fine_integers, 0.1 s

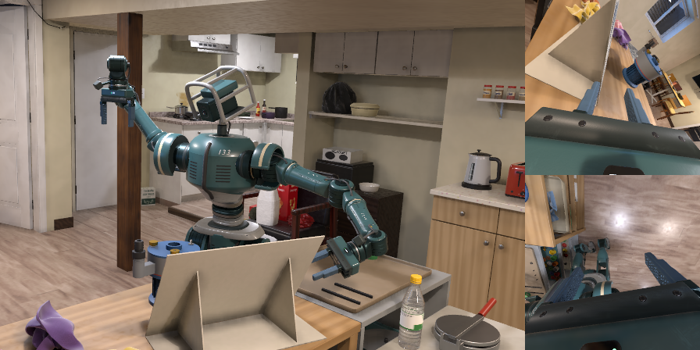R 297 -292 467, 0 0 -100, 0 -100 0, 110. L 503 546 134, 62 -72 -32, -53 -68 50, 45. Base. Camera 1866 949 652, -91 -38 -18, -39 92 5
29659,-29192,46723,-31411,-5,-9,11000,50348,54614,13389,20502,-3054,11341,4487,0,0,0

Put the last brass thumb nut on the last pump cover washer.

29666,-29201,46710,-31413,-5,0,11000,51819,55484,12592,20531,-3040,11330,4487,19,-22,0
